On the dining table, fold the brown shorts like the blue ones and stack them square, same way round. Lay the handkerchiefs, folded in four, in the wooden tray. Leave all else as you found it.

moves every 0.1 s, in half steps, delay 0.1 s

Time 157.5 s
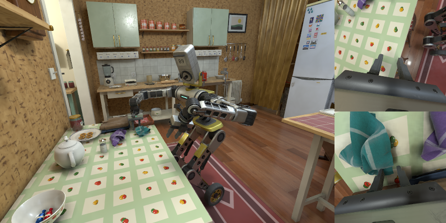C518 R439623533500600500405500470034e445571604 L505593438454584530587534536040e598567436

R508500502
R508500502500500500494
R508500502
R505500502
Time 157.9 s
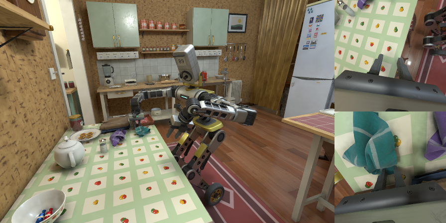C518 R440624533500600500404500470020e445571605 L505593438454584530587534536040e598567436

R504500503
hold
hold
R499500498500500500493
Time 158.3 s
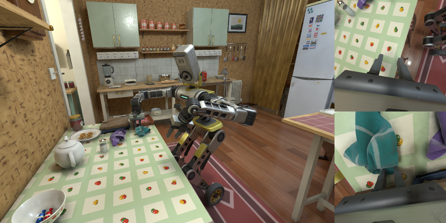C518 R441624534500600500404500470020e445571605 L505593438454584530587534536040e598567436

hold
hold
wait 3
R496498500
R489498501500500500517
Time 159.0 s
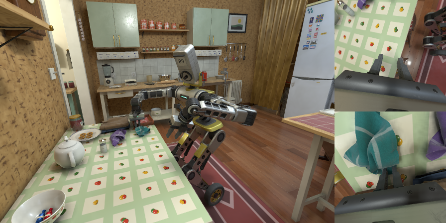C518 R441624533500600500404500470013e445571605 L505593438454584530587534536040e598567436

R487498500
R488502499
R493506499
R497508499
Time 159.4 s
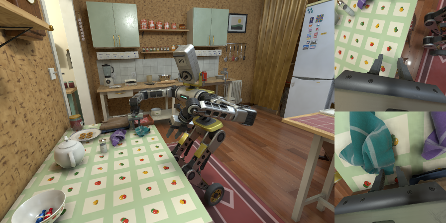C518 R439623533500600500404500470030e445571605 L505593438454584530587534536040e598567436

R500508500
R502508499
R500506500
hold
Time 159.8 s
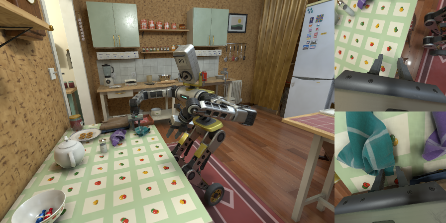C518 R438625533500600500404500470030e445572605 L505593438454584530587534536040e598567436

hold
hold
R500506500503500494500
R501506502504500486500
R503504501503500489500
